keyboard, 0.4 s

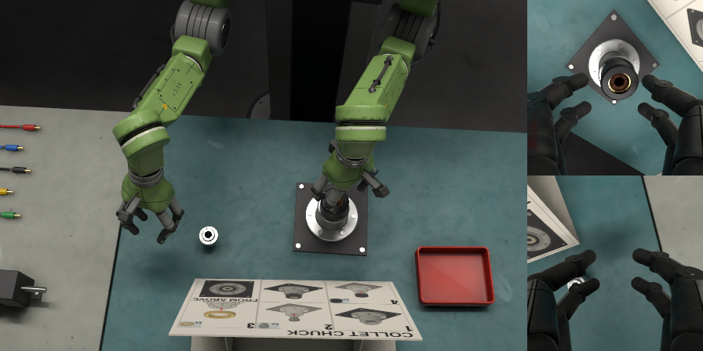R -257 1157 357, -10 93 -34, -94 3 34, 38, tips 18 -27 147, 18 27 147, -18 27 147, -18 -27 147. L 118 1147 424, -4 100 -9, -77 -9 -63, 56, tips 18 36 147, 18 -36 147, -18 -36 147, -18 36 147. Base. Camera 2175, -3 93 37, 100 3 0

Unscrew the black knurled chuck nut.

L> a5 f5 s1 i4 e25 l3 x1
